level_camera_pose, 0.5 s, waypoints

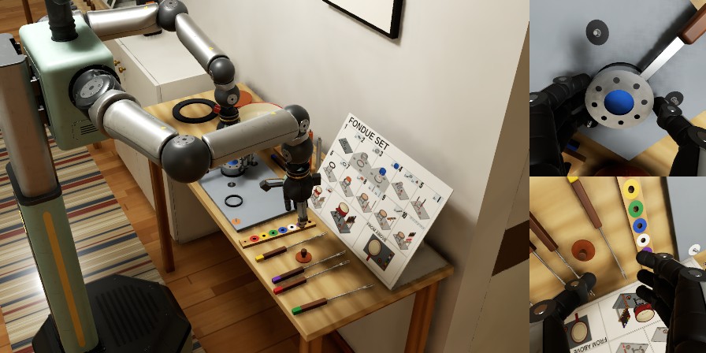R 83 1018 1240, 5 99 16, -16 -15 98, 47, tips 0 -34 145, 23 29 147, 0 30 147, -23 29 146. L -107 1084 1580, 4 100 -3, -90 5 44, 75, tips 0 49 145, 23 -38 147, 0 -44 147, -23 -38 147. Base. Camera 1135, 0 59 81, 100 1 0
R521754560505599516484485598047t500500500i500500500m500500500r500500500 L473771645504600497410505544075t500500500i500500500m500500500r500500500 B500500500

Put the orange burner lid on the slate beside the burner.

R524768548500600500502500600028t500514498i500492499m500491499r500493499 L472764648503600498410504543089t500506500i500486500m500492500r500486500 B501499499
